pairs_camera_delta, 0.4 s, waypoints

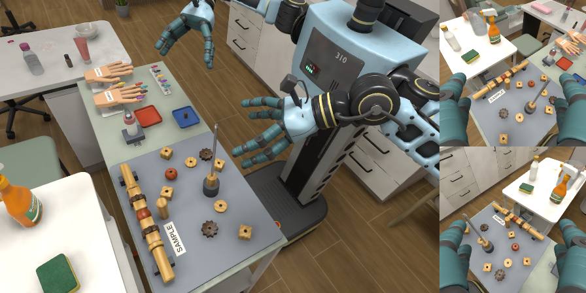R -88 -234 688, -33 94 -5, -94 -31 17, 112, tips 19 -66 131, 19 66 131, -19 66 131, -19 -66 131. L 55 -29 536, -85 21 49, 18 -76 63, 112, tips 19 66 131, 19 -66 131, -19 -66 131, -19 66 131. Base. Camera 825, 7 -63 -78

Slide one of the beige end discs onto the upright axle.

R: position x=-1 y=-1 z=+1 rotation rx=-0.1 ry=+0.1 rz=-0.1 thumb thumb_x=+0 thumb_y=+0 thumb_z=+0 index index_x=+0 index_y=+0 index_z=+0 middle middle_x=+0 middle_y=+0 middle_z=+0 ring ring_x=+0 ring_y=+0 ring_z=+0 | L: position x=-1 y=-1 z=+1 rotation rx=-0.1 ry=+0.0 rz=-0.1 index index_x=+0 index_y=+0 index_z=+0 middle middle_x=+0 middle_y=+0 middle_z=+0 | base forward=+18 left=+52 turn_left=-0.9
